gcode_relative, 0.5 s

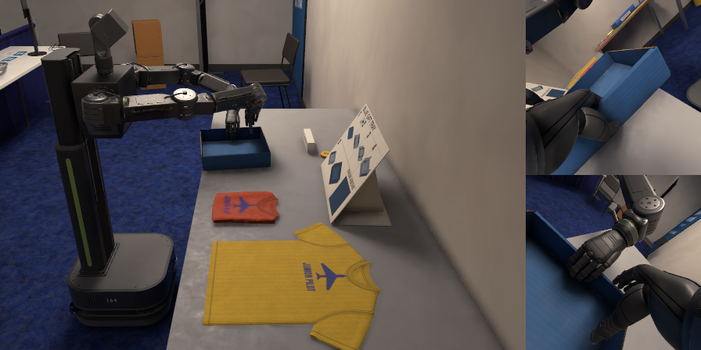R 605 99 78, 0 0 -100, -17 99 0, 78, tips 12 -6 105, 17 85 105, 3 85 105, -11 85 103, -23 84 88. L 514 145 17, -1 -16 -99, 1 99 -16, 3, tips 13 -43 101, 18 -59 105, 3 -58 104, -11 -56 102, -23 -58 91. Base. Camera 628 -1746 808, 2 89 -46, 100 -2 1

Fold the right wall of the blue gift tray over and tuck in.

T1 G91 G1 X-1.2 Y-0.8 Z-12.9 A0.0 B0.0 C0.0 S78.2
T2 G91 G1 X0.0 Y0.0 Z0.0 A0.0 B0.0 C0.0 S0.5
